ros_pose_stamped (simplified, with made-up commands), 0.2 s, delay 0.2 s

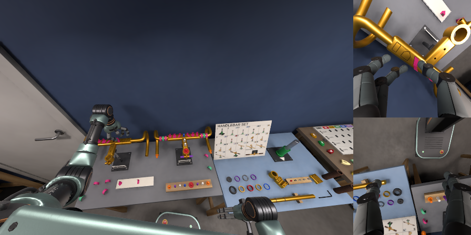R 205 -269 944, -2 2 -100, -6 100 2, 126, tips 0 -75 146, 12 74 147, -12 74 147. L 516 429 1040, -3 0 -100, -74 67 3, 38, tips 0 20 147, 12 -52 147, -12 -16 147. Base. Head 6 47. Camera 134 10 1693, 67 7 -73, 11 -99 0
right_pose: {position: {x: 0.2053, y: -0.2692, z: 0.9437}, orientation: {x: 0.031, y: -0.999, z: -0.010, w: 0.009}}
right_gripper: {position: 0.1261}
right_thumb: {thumb_x: 0.0000, thumb_y: -0.0749, thumb_z: 0.1456}
right_index: {index_x: 0.0115, index_y: 0.0737, index_z: 0.1467}
right_middle: {middle_x: -0.0115, middle_y: 0.0737, middle_z: 0.1467}
left_pose: {position: {x: 0.5157, y: 0.4290, z: 1.0400}, orientation: {x: 0.406, y: -0.914, z: -0.008, w: 0.014}}
left_gripper: {position: 0.0375}
left_thumb: {thumb_x: 0.0000, thumb_y: 0.0203, thumb_z: 0.1474}
left_index: {index_x: 0.0115, index_y: -0.0523, index_z: 0.1471}
left_middle: {middle_x: -0.0115, middle_y: -0.0162, middle_z: 0.1465}
base: {forward: 0.0000, left: 0.0000, turn_left: 0.000}
head: {pan: 0.108, tilt: 0.822}

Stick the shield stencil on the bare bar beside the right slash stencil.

right_pose: {position: {x: 0.2029, y: -0.2696, z: 0.9441}, orientation: {x: 0.031, y: -0.999, z: -0.011, w: 0.008}}
right_index: {index_x: 0.0115, index_y: 0.0736, index_z: 0.1468}
right_middle: {middle_x: -0.0115, middle_y: 0.0736, middle_z: 0.1468}
left_pose: {position: {x: 0.4225, y: 0.3867, z: 1.0068}, orientation: {x: 0.423, y: -0.906, z: -0.023, w: -0.004}}
left_gripper: {position: 0.0351}
left_thumb: {thumb_x: 0.0000, thumb_y: 0.0181, thumb_z: 0.1455}
left_index: {index_x: 0.0115, index_y: -0.0527, index_z: 0.1471}
left_middle: {middle_x: -0.0115, middle_y: -0.0163, middle_z: 0.1465}
base: {forward: 0.0001, left: 0.0000, turn_left: 0.000}
